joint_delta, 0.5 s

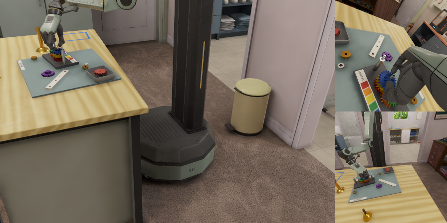R joints 26 19 79 36 -88 -69, 597 -109 824, -5 5 -100, 69 72 0, 15, tips 22 32 129, 23 78 131, 8 54 76, -13 51 68. Torso joints 705. Base. Camera 823 1520 1418, -40 -75 -52, -89 45 2

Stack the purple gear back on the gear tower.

R448487594465513659508t500495500i499507499m500499512r500497511 B500500500
